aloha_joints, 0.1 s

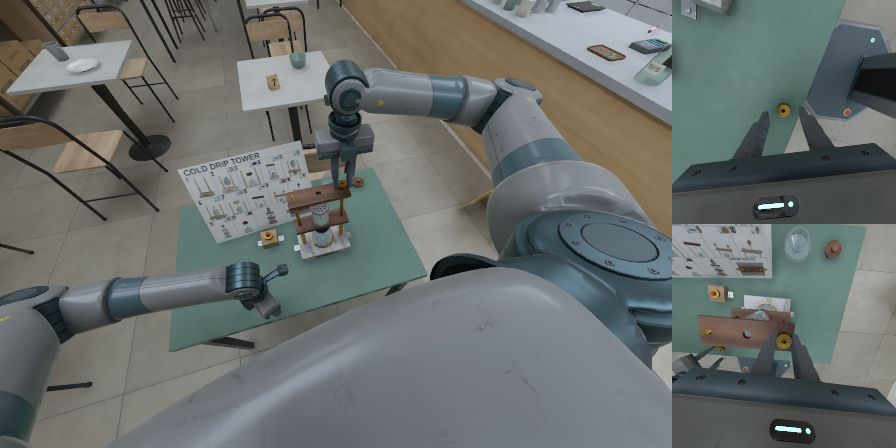R joints 72 50 -72 126 -97 100 87, 490 -238 323, 0 0 -100, -24 -97 0, 27. L joints 57 28 -108 123 47 -80 30, 344 86 51, 0 0 -100, -96 -28 0, 54. Torso joints 794. Base. Camera 116 -32 803, 46 -23 -85, -44 -90 0
[1.003, 0.483, -1.891, 2.142, 0.822, -1.404, 0.523, 0.42, 1.259, 0.866, -1.249, 2.194, -1.696, 1.752, 1.524, 0.21, 0.794, 0.000, 0.000, 0.000]

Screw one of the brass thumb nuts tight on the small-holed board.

[1.005, 0.483, -1.890, 2.144, 0.824, -1.406, 0.524, 0.42, 1.237, 0.863, -1.226, 2.188, -1.696, 1.763, 2.170, 0.09, 0.793, 0.000, 0.000, 0.000]
